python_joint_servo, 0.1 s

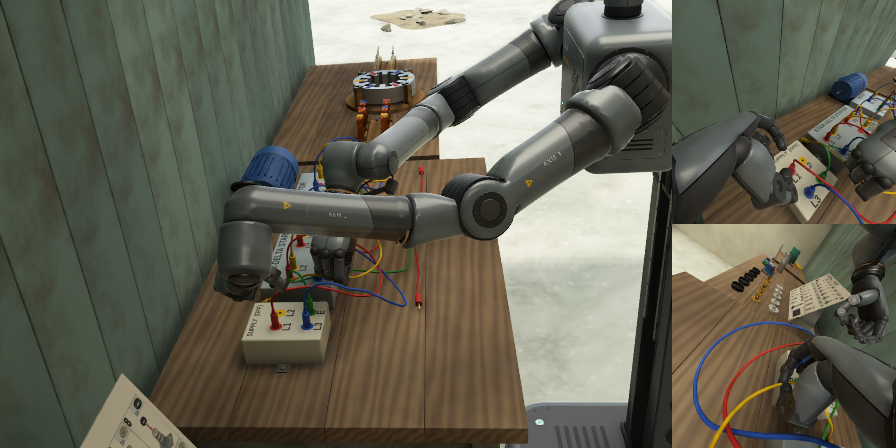R joints 64 5 -61 70 63 -54 -7, 554 232 92, 0 4 -100, 25 97 4, 0, tips 17 39 107, 24 49 108, 6 45 63, -14 43 56. L joints 52 36 12 45 65 -98 -16, 657 359 173, -35 -54 -77, -91 40 13, 14, tips 18 -25 107, 26 -67 109, 6 -44 75, -13 -40 66. Torso joints 682. Base. Camera 361 1353 814, 15 -87 -47, -99 -12 -10
right.servo_j([1.109, 0.091, -1.072, 1.223, 1.095, -0.949, -0.121])
right.gripper.move(0.000)
right.move_thumb(0.017, 0.039, 0.107)
right.move_index(0.024, 0.049, 0.108)
right.move_middle(0.006, 0.045, 0.063)
right.move_ring(-0.014, 0.043, 0.056)
left.servo_j([0.909, 0.633, 0.204, 0.789, 1.140, -1.711, -0.273])
left.gripper.move(0.014)
left.move_thumb(0.018, -0.025, 0.107)
left.move_index(0.026, -0.067, 0.109)
left.move_middle(0.006, -0.044, 0.075)
left.move_ring(-0.013, -0.040, 0.066)
torso.move(0.682)
base.move(0.000, 0.000, 0.000)

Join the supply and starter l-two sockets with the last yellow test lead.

right.servo_j([1.137, 0.104, -1.044, 1.250, 1.116, -0.991, -0.111])
right.move_thumb(0.018, 0.048, 0.103)
right.move_index(0.023, 0.042, 0.104)
right.move_ring(-0.013, 0.043, 0.056)
left.move_thumb(0.017, -0.025, 0.107)
left.move_middle(0.006, -0.044, 0.074)
